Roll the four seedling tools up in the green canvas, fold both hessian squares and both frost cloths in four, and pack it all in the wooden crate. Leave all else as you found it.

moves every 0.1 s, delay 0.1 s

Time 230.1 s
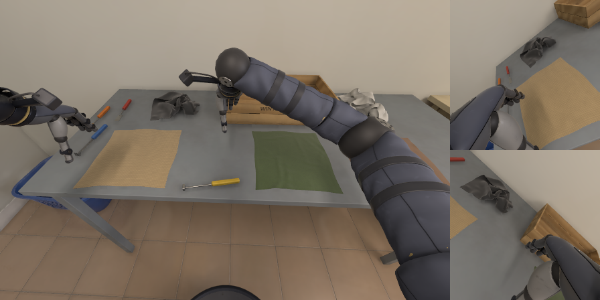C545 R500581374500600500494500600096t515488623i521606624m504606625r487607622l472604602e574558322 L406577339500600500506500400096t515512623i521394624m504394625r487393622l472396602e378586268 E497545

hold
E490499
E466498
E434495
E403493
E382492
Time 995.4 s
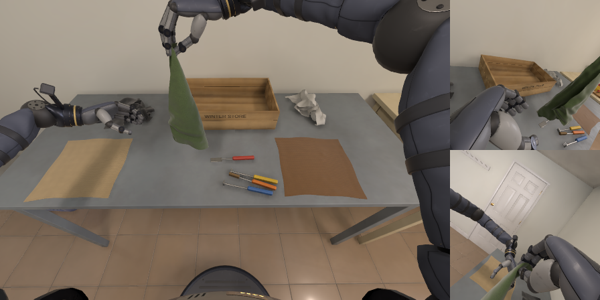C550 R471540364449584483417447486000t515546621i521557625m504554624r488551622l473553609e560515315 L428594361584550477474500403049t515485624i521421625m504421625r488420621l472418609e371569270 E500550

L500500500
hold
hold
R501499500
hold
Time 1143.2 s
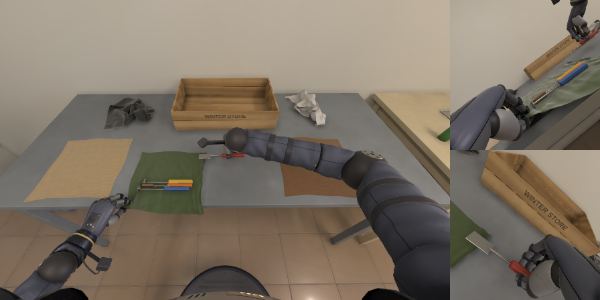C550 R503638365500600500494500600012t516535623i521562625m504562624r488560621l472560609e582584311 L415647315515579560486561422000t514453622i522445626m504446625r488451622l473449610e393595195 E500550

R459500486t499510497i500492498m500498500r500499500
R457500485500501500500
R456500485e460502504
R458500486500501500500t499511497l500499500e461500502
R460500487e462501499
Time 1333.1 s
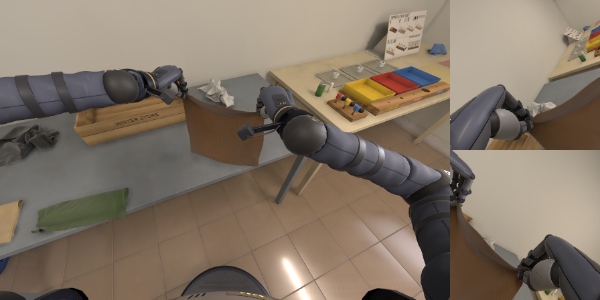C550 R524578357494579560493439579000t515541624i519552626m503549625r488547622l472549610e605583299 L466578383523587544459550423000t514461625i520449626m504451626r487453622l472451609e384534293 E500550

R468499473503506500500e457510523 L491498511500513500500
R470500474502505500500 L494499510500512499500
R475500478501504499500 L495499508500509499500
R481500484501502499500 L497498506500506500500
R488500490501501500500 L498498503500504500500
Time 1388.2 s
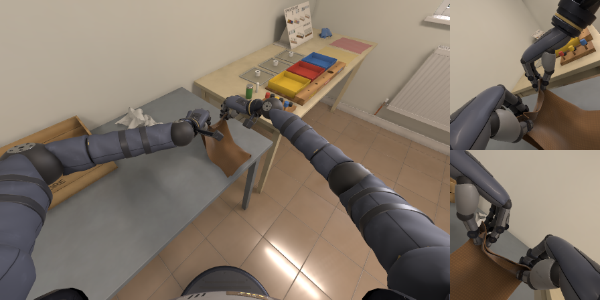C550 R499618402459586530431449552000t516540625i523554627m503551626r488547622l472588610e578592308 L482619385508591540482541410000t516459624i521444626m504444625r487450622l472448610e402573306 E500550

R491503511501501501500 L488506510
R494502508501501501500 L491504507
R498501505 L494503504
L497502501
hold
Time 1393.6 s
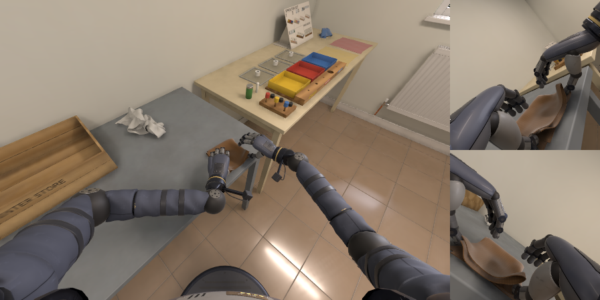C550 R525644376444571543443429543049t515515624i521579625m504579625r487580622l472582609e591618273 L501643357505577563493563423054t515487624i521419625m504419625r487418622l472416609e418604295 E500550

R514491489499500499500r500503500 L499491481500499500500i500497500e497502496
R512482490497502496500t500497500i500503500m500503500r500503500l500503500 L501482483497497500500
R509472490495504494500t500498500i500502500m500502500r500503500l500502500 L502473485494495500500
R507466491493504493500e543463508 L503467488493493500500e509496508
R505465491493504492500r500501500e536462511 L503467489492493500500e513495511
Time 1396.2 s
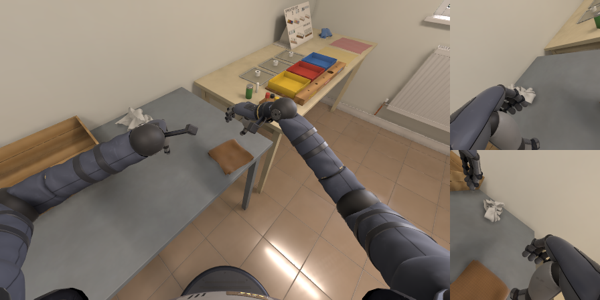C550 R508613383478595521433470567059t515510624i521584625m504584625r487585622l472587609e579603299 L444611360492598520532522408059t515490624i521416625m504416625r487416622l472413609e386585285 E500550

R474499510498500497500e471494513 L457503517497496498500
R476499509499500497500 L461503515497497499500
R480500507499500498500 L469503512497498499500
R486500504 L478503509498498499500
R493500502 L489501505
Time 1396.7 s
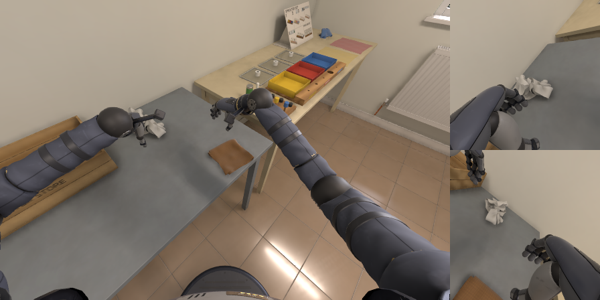C550 R496614388483597517431476568059t515510624i521584625m504584625r487585622l472587609e567600305 L424613368494599513538514409059t515490624i521416625m504416625r487416622l472413609e380580280 E500550

R498499501500500500500 L497500502
hold
hold
L493499505501504500500t500499500i500501500m500501500r500501500l500501500
L485498511503508501500t500497500i500503500m500503500r500503500l500503500
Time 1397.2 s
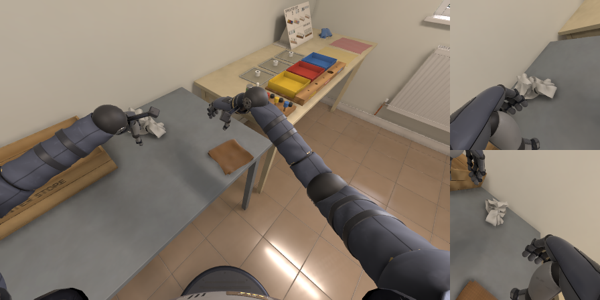C550 R494613388483597517431476568059t515510624i521584625m504584625r487585622l472587609e566599305 L422613369494599513538514409059t515490624i521416625m504416625r487416622l472413609e379580279 E500550

L479497517504510501500t501494500m500501500l500503500
L477497522505513501500t500497500i500503500m500503500r500503500l500502500
L477498523505514501500t500496500i500502500m500502500l500502500
L478499523505513501500t500491499i500506499m500504499r500502500l500503500
L481500523505512501500t500498500i500502500m500501500e497494499
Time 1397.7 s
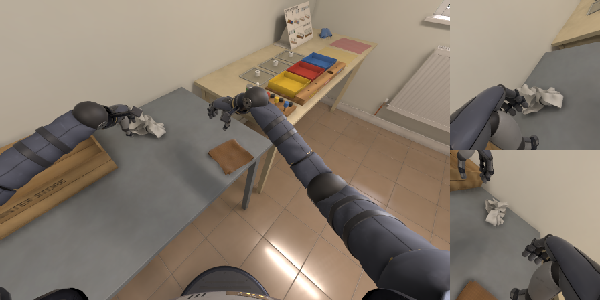C550 R494613388483597517431476568059t515510624i521584625m504584625r487585622l472587609e566599305 L410612380496598521516522404049t515484624i521420625m504420625r487420622l472418609e376576275 E500550

L484502523505511500500t501493499i500505500m500503500r500502500l500502500e499495502
L486505524505511500500t500503500i500499500m500501500
L489508524505510500500i500499500m500499500r500502500
L492509523505509500500i500499500m500501500
L494510521504508500500
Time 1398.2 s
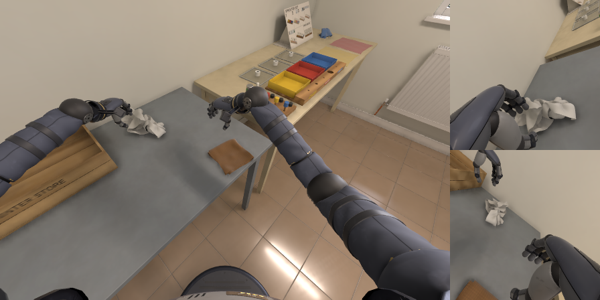C550 R494613388483597517431476568059t515510624i521584625m504584625r487585622l472587609e566599305 L402615394501595530496530405045t515482624i521423625m504421625r487422622l472420609e378575280 E500550

L497508516503505500500
L498506511502503500500
L499503505
L499500501501501500500
hold
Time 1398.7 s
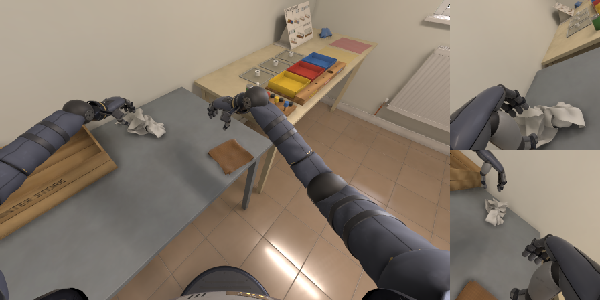C550 R494613388483597517431476568059t515510624i521584625m504584625r487585622l472587609e566599305 L400618400504594533488534407045t515483624i521423625m504423625r487423622l472420609e381577283 E500550

hold
L499505506502503499500t500499500l500501500
L497509512504506499500
L495512517505508499500t500500501
L493513519506508499500
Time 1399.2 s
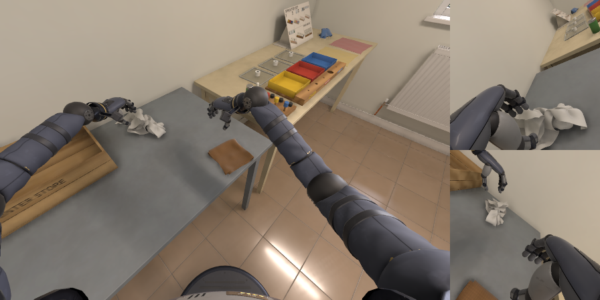C550 R494613388483597517431476568059t515510624i521584625m504584625r487585622l472587609e566599305 L399621404507593537483538409044t515482624i521423625m504423625r487423622l472421609e384579287 E500550

L494514519507507499500
L497515517506506499500
L500514515505504499500
L502512513505501499500
L502510511504500500500
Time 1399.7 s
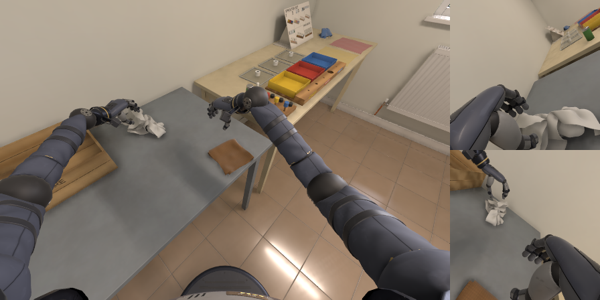C550 R494613388483597517431476568059t515510624i521584625m504584625r487585622l472587609e566599305 L398628414515588545475548416045t515483625i521423625m504423625r487423622l472421609e398586296 E500550

L502508508503500500500
L503506506
L503505504501500500500
hold
hold
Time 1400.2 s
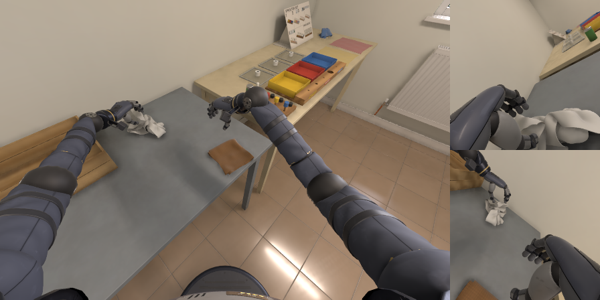C550 R494613388483597517431476568059t515510624i521584625m504584625r487585622l472587609e566599305 L399632418515586549475551418045t515483625i521423625m504423625r487423622l472421609e404586301 E500550

hold
L500500500
hold
Lt500498499i500502500m500502500r500502500l500502500
L500501502500498500500t500494499m500501500
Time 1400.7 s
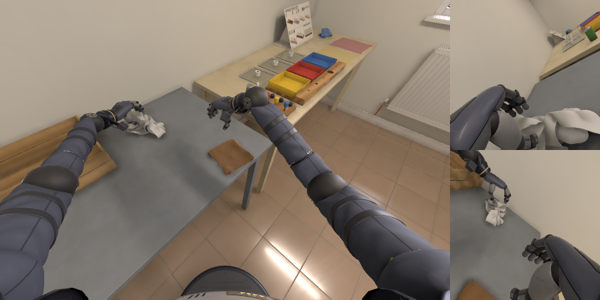C550 R494613388483597517431476568059t515510624i521584625m504584625r487585622l472587609e566599305 L399632418515586549475551418045t515483625i521423625m504423625r487423622l472421609e404586301 E500550

L500502504500496500500t500497499m500502500r500503500
L502504506500494500500t500498500m500501500r500503500l500503500
L503504507500493501500t500494499i500504500m500502500r500505500l500505500
L503503507500494500500t500497500m500504500
L501501505500496500500t500497500i500504500m500504500r500506500l500505500
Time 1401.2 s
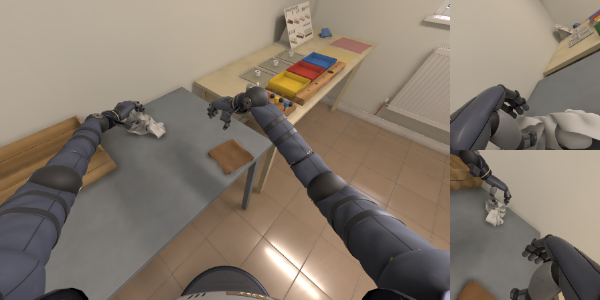C550 R494613388483597517431476568059t515510624i521584625m504584625r487585622l472587609e566599305 L400634421510586550482551416034t515476624i521427625m504426625r487428622l472426609e407587303 E500550

L500501502t500498501i500504500m500504500l500504500
L500501498i500504500m500504500r500505500l500505500
L500500497t500497500i500504500m500504500l500504500
L499501497t500496500i500504500m500504500r500505500l500506500
L499501497t500496500i500504500m500504500
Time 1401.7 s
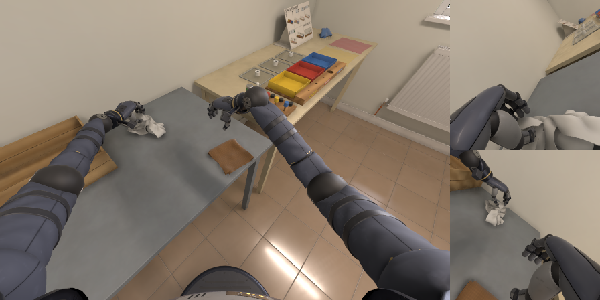C550 R494613388483597517431476568059t515510624i521584625m504584625r487585622l472587609e566599305 L400634421509586550485551415024t515473624i521434625m504433625r487435622l472433609e406587302 E500550

L500500497t500496500i500504500m500504500r500506499l500505500
L500499498t500496500i500504500m500504500
L500500497t500496500i500504500m500505500r500505500l501504500
L500500497t500496500i500504500m500505500
L499500498t500496500i500504500m500505500l500502500
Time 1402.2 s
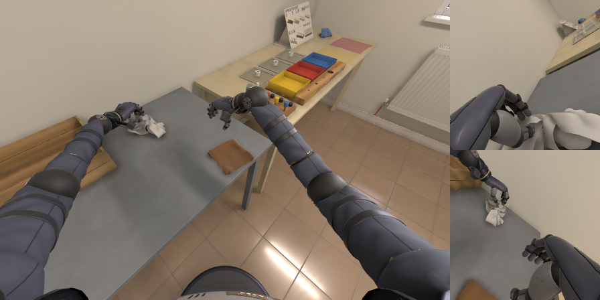C550 R494613388483597517431476568059t515510624i521584625m504584625r487585622l472587609e566599305 L400635420509586550485551415013t515467624i521439625m504439625r487442621l472440609e404588300 E500550

Lt500499500i500501500m499500500r500502500l500503500
Lt500493498i500503499m500501499r500503500l500504500
Lt499495500i500505500m500505500
Li500504500m500504500r500506500l500506500
L500500499t500498501i500504501m500504501r500506500l500506500
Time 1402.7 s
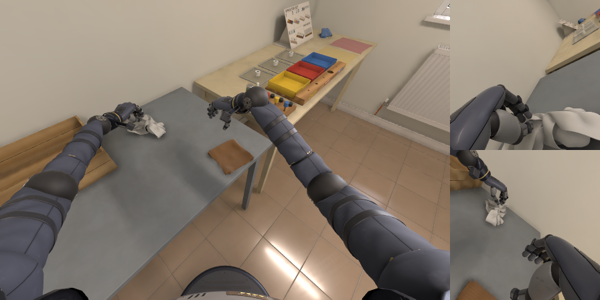C550 R494613388483597517431476568059t515510624i521584625m504584625r487585622l472587609e566599305 L399635419509586550485551415001t515460624i521444625m504444625r487447622l472445609e404589299 E500550

Lt500495500i500506500m500505500
L500500499t500493500i500507499m500505500
Li500507498m500506499
Lt501491497i499508498m500502499r500501500
Lt502482494i499512496m501505498
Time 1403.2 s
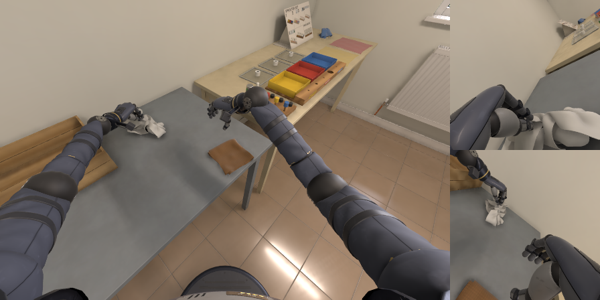C550 R494613388483597517431476568059t515510624i521584625m504584625r487585622l472587609e566599305 L399635419509586550485551415000t514460626i522448626m504451626r487452622l472451609e403589299 E500550

Lt503476491i498515494m501506497
Lt503479492i498512495
hold
hold
hold
hold
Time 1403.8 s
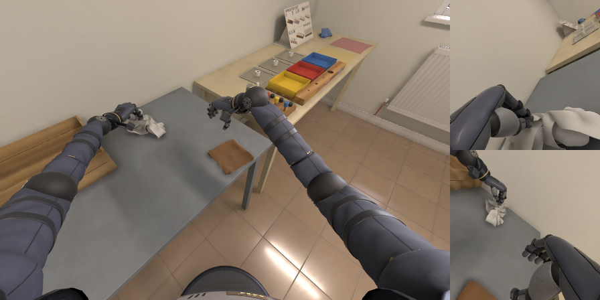C550 R494613388483597517431476568059t515510624i521584625m504584625r487585622l472587609e566599305 L399635419509586550485551415000t514456625i522450625m504451626r487453622l472451609e403589299 E500550

hold
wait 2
L500493499
L500487498499499500500
L499485497498499501500
L499486496497500500500i498512495e485487496
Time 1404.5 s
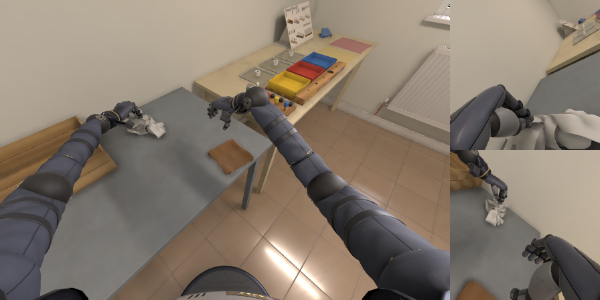C550 R494613388483597517431476568059t515510624i521584625m504584625r487585622l472587609e566599305 L399631418508587549485550415000t514456625i522450625m504451626r487453622l472451609e399586297 E500550

L500492497e490490498
Lt502501500i500499500m500499500r500496500l500496500
L500500500
hold
Lt501494498i500504499m500501499
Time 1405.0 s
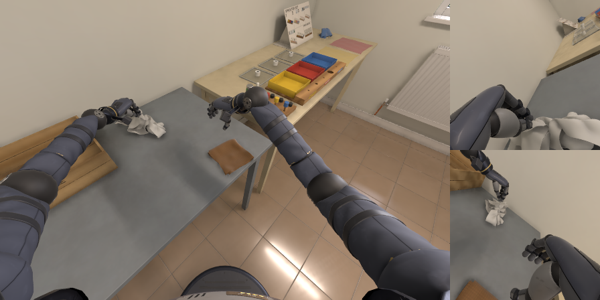C550 R494613388483597517431476568059t515510624i521584625m504584625r487585622l472587609e566599305 L399629417508588548485548414000t514458625i521449626m504450626r487450622l472448609e396584297 E500550

Lt501495498i499503499
Lt501498499i499502499m500500499
hold
Lt502496499
hold
Lt502495498i501499500
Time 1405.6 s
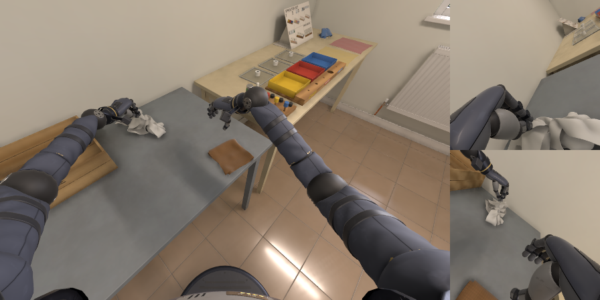C550 R494613388483597517431476568059t515510624i521584625m504584625r487585622l472587609e566599305 L399629417508588548485548414000t513459624i521451625m504450625r487449622l472447609e396584297 E500550

Lt501496498
hold
hold
Lm500501500
Lt501495499
hold
Lt501496499
Lt501497499i500498500
hold
hold
hold
hold
hold
hold
hold
hold
Li501497500
hold
Lt501497499
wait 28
R498499499501499501500
R496497498502497502500
R493495498502495503500
R491492497503494504500
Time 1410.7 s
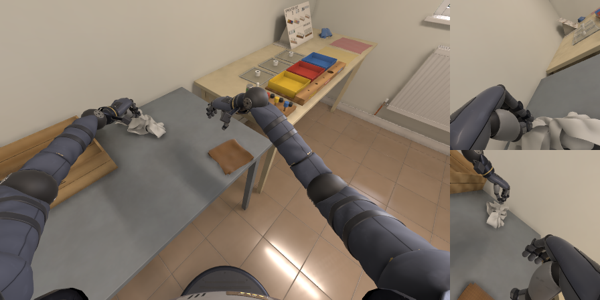C550 R492612388479596518429472565059t515510624i521584625m504584625r487585622l472587609e566600305 L399628417508588548485548414000t513460624i522451625m504450625r487449622l472447609e396584297 E500550

R489490496505492506500e504499500
R487488495506491507500e507498501
R486485494507491508500e506498501
R485482494508490510500e505499500
R484479493509490511500e505499500
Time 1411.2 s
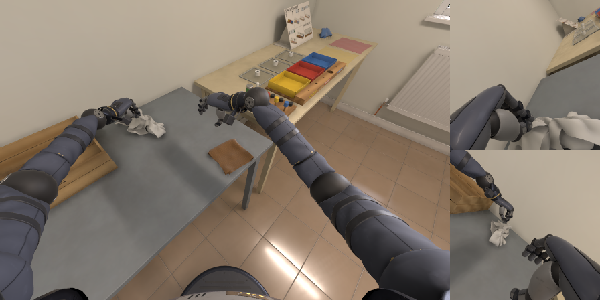C550 R484604385463589525425455548059t515510624i521584625m504584625r487585622l472587609e568599305 L399628417508588548485548414000t513460624i522451625m504450625r487449622l472447609e396584297 E500550

R485477493510490512500e506499500
R487474494511491514500e507499499
R489471495511493515500e507498499
R492469495511495516500e507499499
R495468497511497516500e508499499
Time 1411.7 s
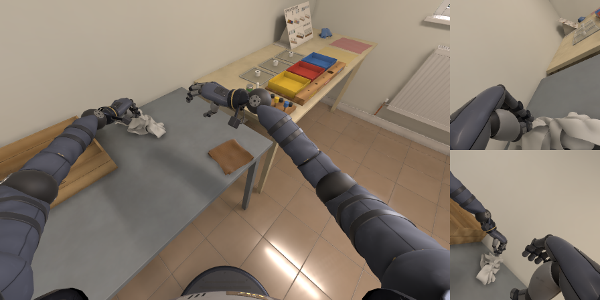C550 R477590382440572533433431527059t515510624i521584625m504584625r487585622l472587609e571598305 L399629417508588548485548414000t513460624i522451625m504450625r487449622l472447609e397584297 E500550

R499468500510500516500e508498500
R503468503509503517500e509498500
R507470506508506516500e509498499
R511472510506508515500e508497500
R515475513504510513500e508496500
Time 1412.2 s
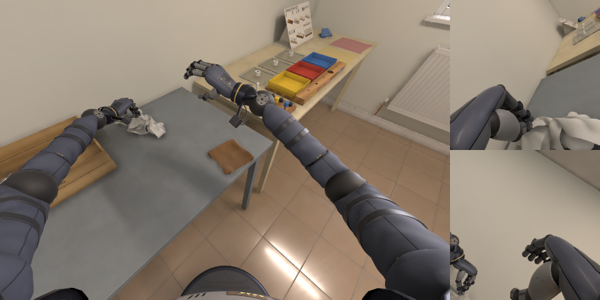C550 R478570385424541550461409515059t515510624i521584625m504584625r487585622l472587609e577596305 L399628417508588548485548414000t513460624i522451625m504450625r487449622l472447609e396584297 E500550

R517480515501512511500e509496500
R519485516499514509500e509495500
R521491518497515507500e509495501
R521497518494514504500e509493501
R520503517491514501500e509492502
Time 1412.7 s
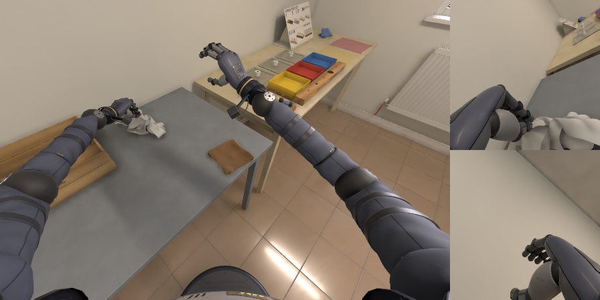C550 R488563395432532566479405524059t515510624i521584625m504584625r487585622l472587609e581594306 L399629417508588548485548414000t513460624i522451625m504450625r487449622l472447609e396584297 E500550

R518509514489513498500e509491502
R517514511488512495500e510491502
R515518507487510493500e509490502
R514523503485507491500e510490502
R512525499484505490500e509490502
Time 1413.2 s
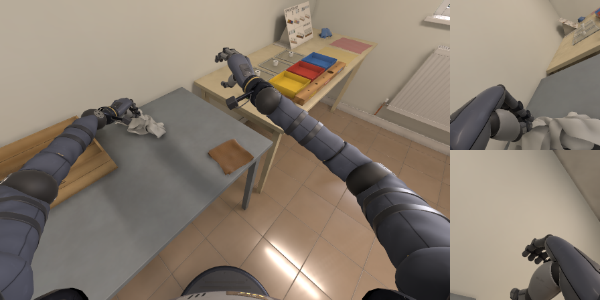C550 R499571401451552570480415549059t515510624i521584625m504584625r487585622l472587609e587589306 L399629417508588548485548414000t513460624i522451625m504450625r487449622l472447609e397584297 E500550

R510527495484503488500e508491501
R508527490484501488500e508490501
R507527486485499488500e508490501
R507527483485497487500e508491501
R506524481485495488500e507492501
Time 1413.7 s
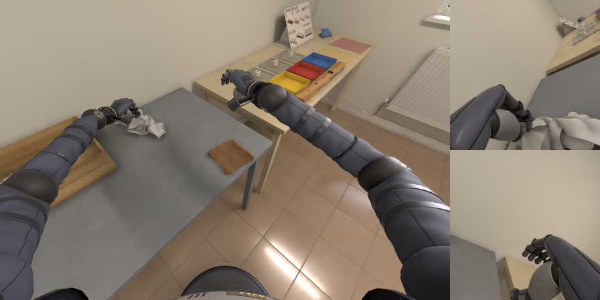C550 R505589394470582548463443573059t515510624i521584625m504584625r487585622l472587609e592583307 L399629417509588548485548414000t513460624i522451625m504450625r487449622l472447609e397584297 E500550

R505522481486494489500e506493500
R505519481488494490500e505493500
R504516480490494491500e505494500
R504514481491494492500e505495500
R504511484491494494500e503495501
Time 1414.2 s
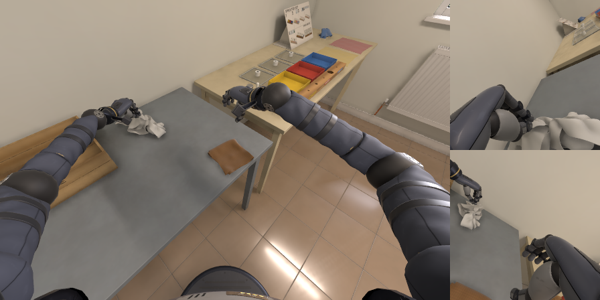C550 R508600383482595526445468578059t515510624i521584625m504584625r487585622l472587609e595580307 L399629417509588548485548414000t513460624i522451625m504450625r487449622l472447609e396584297 E500550

R503508487493495495500
R502506489495496496500
R502504492497497497500
R501502496498499499500
hold
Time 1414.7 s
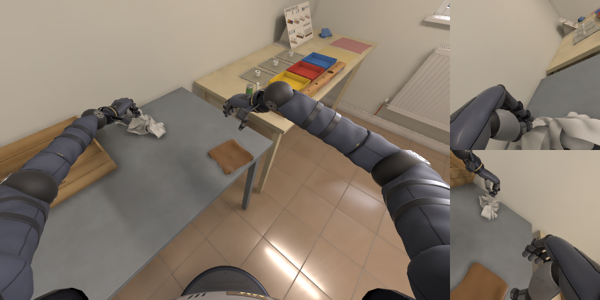C550 R509603377487598517439479576059t515510624i521584625m504584625r487585622l472587609e596579307 L399628417508588548485548414000t513460624i522451625m504450625r487449622l472447609e396584297 E500550

hold
hold
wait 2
L502500499
R499500500 L502500498 B503500502
R498500500500499500500 L502500495500501500500 B506500504
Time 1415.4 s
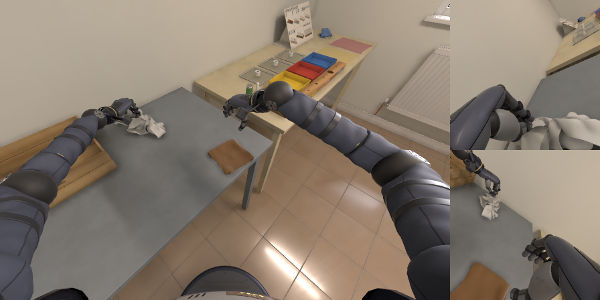C550 R509603377487598516439479576059t515510624i521584625m504584625r487585622l472587609e596579308 L400628417508587548485548414000t513460624i522451625m504450625r487449622l472447609e396584296 E500550

R496501501 L503501494 B509500506
R496500501 L506501493500501500500 B511500507
R497500500 L507500492 B512500507
R498500500500499500500 L509500491500501500500 B513500508
L510499491500502500500 B514500509
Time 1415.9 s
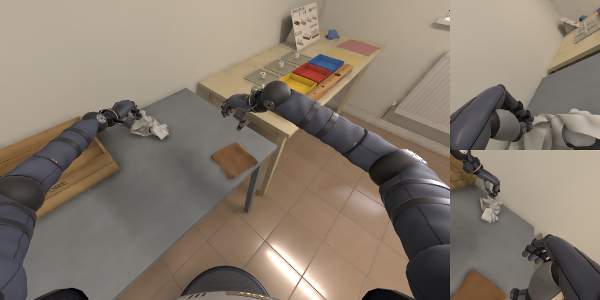C550 R507603377486598516438479575059t515510624i521584625m504584625r487585622l472587609e595579308 L403629413509587548484549414000t513460624i522451625m504450625r487449622l472447609e391583292 E500550

R499500500 L510500491500502500500 B515500509
L511501492500502500500 B514500508
L511500494500502500500 B512500508
L510499494 B510500507
R502499499 L509498495500501500500 B508500506
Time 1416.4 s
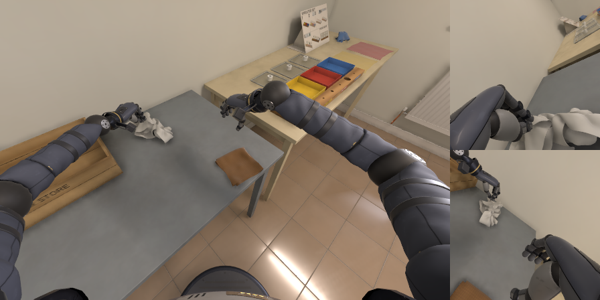C550 R507604377486598516437479575059t515510624i521584625m504584625r487585622l472587609e594579308 L408629409510587547481549415000t513460624i522451625m504450625r487449622l472447609e388582288 E500550

R503499499 L508499497 B506500504
R504499500500501500500 L506500500500501500500
R504500500 L507499501500502500500 B501500502
L508499501 B501500504
R498499499 L508499501500501500500 B502500506
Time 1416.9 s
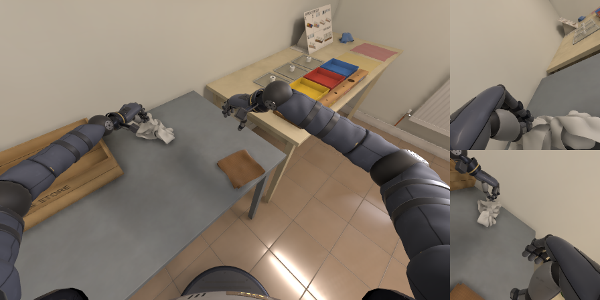C550 R509603377486598516438479576059t515510624i521584625m504584625r487585622l472587609e595579308 L412628409511587547479549415000t513460624i522451625m504450625r487449622l472447609e388583289 E500550

R495500500 L507500501500501500500 B502500509
R494500501500499499500 L508501502500502500500 B502500512
R494500500 L511501501 B503500514
R494499499500499500500 L515499502500502500500 B504500516
R495500500 L518499504500503500500 B505500518
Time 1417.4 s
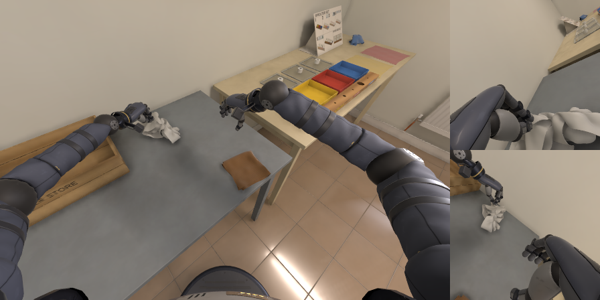C550 R506603377487598516437480575059t515510624i521584625m504584625r487585622l472587609e593579309 L419628410513587547476548416000t513460624i522451625m504450625r487449622l472447609e390583291 E500550

R496500501500499500500 L521500504500503500500 B505500519
R496500501500499500500 L523500505500503500500 B505500520
R496499500 L525499505500504499500 B505500522
R497499499 L526499504500504500500 B506500522
R498500499500499500500 L527500504500504500500 B506500522
